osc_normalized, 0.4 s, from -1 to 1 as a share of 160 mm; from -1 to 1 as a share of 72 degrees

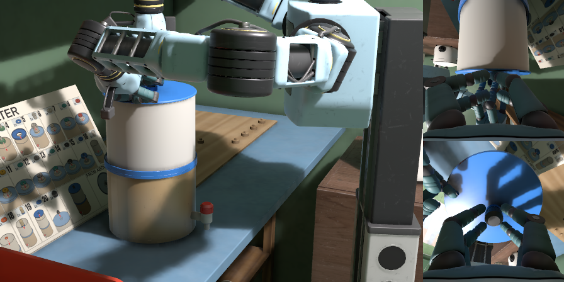R 406 45 338, 1 0 -100, 32 -95 1, 24, tips 18 -20 131, 19 20 131, -19 20 131, -19 -20 131. L 422 127 321, -14 -81 -57, 98 -17 0, 0, tips 1 0 132, 19 -13 105, -19 -13 106, -19 13 106. Base. Camera 169 1370 640, 8 -95 -31, -100 -8 1

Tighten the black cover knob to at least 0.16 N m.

[-0.003, -0.001, 0.004, -0.002, 0.007, 0.620, 0.56, 0.000, 0.000, 0.000, 0.000, 0.000, 0.000, 0.000, 0.000, 0.000, 0.000, 0.000, 0.000, 0.000, 0.000, 0.000, 0.000, 0.000, 0.000, 1.00, 0.000, 0.000, 0.000, 0.000, 0.000, 0.000, 0.000, 0.000, 0.000, 0.000, 0.000, 0.000, 0.000, 0.000, 0.000]
